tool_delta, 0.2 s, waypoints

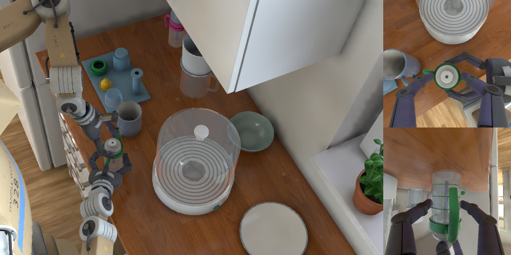R -103 1475 858, 9 38 92, -100 0 10, 52, tips 0 -37 146, 0 32 146. L -103 1415 861, 44 90 -2, -3 0 -100, 56, tips 0 37 146, 0 -36 147. Base. Camera 1537, 8 83 55, 100 -9 0

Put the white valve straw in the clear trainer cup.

R500500500500500500486t500519496i500475493 L508500483501500500501t500500500i500499500 B500500500
